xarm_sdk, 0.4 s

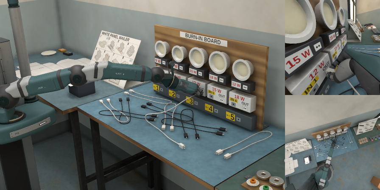R 620 691 111, -4 78 -62, 100 4 -2, 3, tips 14 35 124, 15 62 126, 7 45 63. Base. Camera 1641 -684 802, -66 65 -38, 71 70 -5
arm.set_servo_cartesian([620.3, 690.7, 110.7, -178.2, -51.7, 90.7])
arm.set_gripper_position(28)
arm.move_thumb(14.4, 35.2, 123.6)
arm.move_index(15.2, 62.0, 126.0)
arm.move_middle(6.6, 44.7, 63.1)
base.move(0.0, 0.0, 0.0)

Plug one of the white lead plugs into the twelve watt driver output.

arm.set_servo_cartesian([620.3, 688.5, 112.7, -178.3, -51.7, 90.7])
arm.set_gripper_position(148)
arm.move_thumb(14.4, 26.1, 123.6)
arm.move_index(15.1, 70.2, 125.4)
arm.move_middle(6.6, 44.1, 67.8)
base.move(-0.1, 0.0, 0.1)
